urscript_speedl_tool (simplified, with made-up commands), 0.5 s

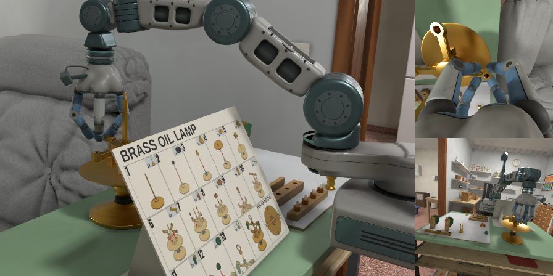R -234 315 1168, -2 100 1, -18 -1 98, 22, tips 0 -19 156, 21 0 157, 0 21 157, -21 0 156. Base. Camera 498, 1 26 96, 100 -4 0

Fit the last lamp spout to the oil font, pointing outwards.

speedl(in_tool([-0.002, 0.000, 0.022, 0.00, 0.00, 0.00]), a=5)
rq_move(245)
set_thumb([0.000, 0.000, 0.000])
set_index([0.000, 0.000, 0.000])
set_middle([0.000, 0.000, 0.000])
set_ring([0.000, 0.000, 0.000])
set_base([0.000, 0.000, 0.000])
